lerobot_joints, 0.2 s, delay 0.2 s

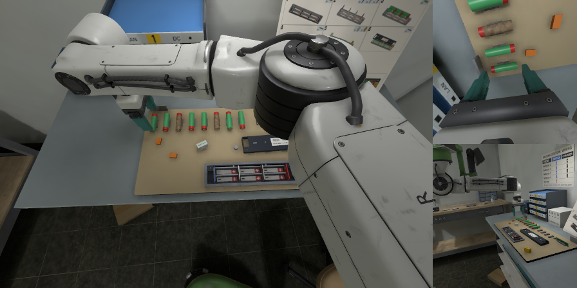R joints -21 83 -95 78 85 -83 -10, 708 502 61, -1 0 -100, -94 -34 1, 72. Torso joints 434. Base. Head 18 65. Camera 500 214 472, 40 13 -91, 31 -95 0
{"j1.pos": -20.6, "j2.pos": 83.2, "j3.pos": -95.5, "j4.pos": 78.2, "j5.pos": 84.8, "j6.pos": -83.5, "j7.pos": -10.4, "grip.pos": 76, "t1.pos": 433.6, "forward.pos": 0.0, "left.pos": 0.0, "turn_left.pos": 0.0, "pan.pos": 18.1, "tilt.pos": 65.0}

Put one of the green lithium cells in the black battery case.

{"j1.pos": -20.4, "j2.pos": 83.0, "j3.pos": -96.0, "j4.pos": 78.1, "j5.pos": 84.4, "j6.pos": -82.4, "j7.pos": -11.2, "grip.pos": 76, "t1.pos": 433.4, "forward.pos": 0.1, "left.pos": 0.1, "turn_left.pos": 0.0, "pan.pos": 18.1, "tilt.pos": 65.0}
